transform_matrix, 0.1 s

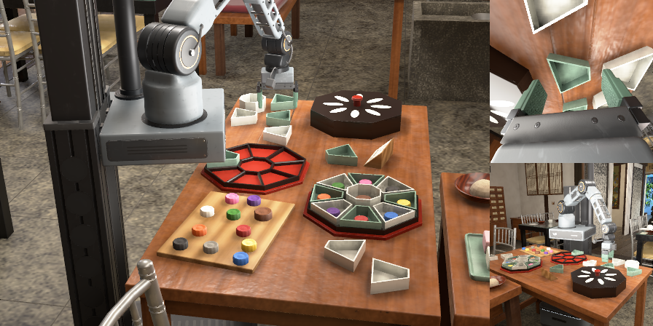R 339 424 73, 1 0 -100, -100 9 -1, 94. Base. Camera 192 -1629 834, 2 91 -42, 100 -3 -2
matrix: -0.086 -0.996 0.009 0.339 -0.996 0.086 -0.001 0.424 0.000 -0.009 -1.000 0.073; gripper: 0.094
base: 0.000 0.000 0.000

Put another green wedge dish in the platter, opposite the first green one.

matrix: -0.090 -0.996 0.005 0.341 -0.996 0.090 0.000 0.430 0.000 -0.005 -1.000 0.071
